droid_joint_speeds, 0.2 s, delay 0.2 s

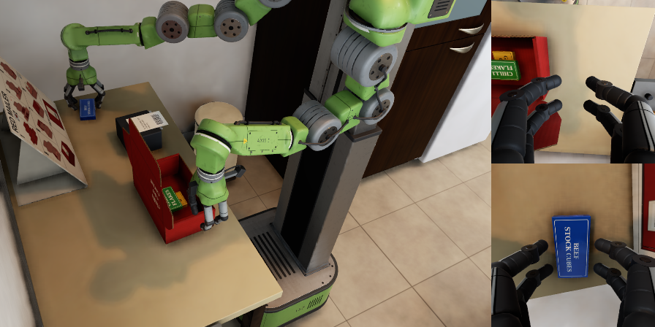R joints 28 41 28 12 29 -97 15, 589 -474 35, 0 -1 -100, 97 -23 0, 58, tips 19 -39 146, 18 35 146, -18 36 146, -18 -36 146. L joints 6 -26 96 41 60 -145 -36, 474 231 174, 0 -3 -100, -2 100 -3, 30, tips 18 23 146, 18 -23 147, -18 -22 146, -18 23 147. Torso joints 776. Base. Camera 814 858 1062, -40 -59 -70, -87 47 11

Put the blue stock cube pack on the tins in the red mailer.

[0.00, 0.00, -0.01, 0.00, -0.01, 0.01, 0.00, 0.48, 0.000, 0.000, 0.000, 0.000, 0.000, 0.000, 0.000, 0.000, 0.000, 0.000, 0.000, 0.000, 0.00, 0.00, 0.00, 0.00, 0.00, 0.00, 0.00, 0.76, 0.000, 0.000, 0.000, 0.000, 0.000, 0.000, 0.000, 0.000, 0.000, 0.000, 0.000, 0.000, 0.000, 0.000, 0.000, 0.00]
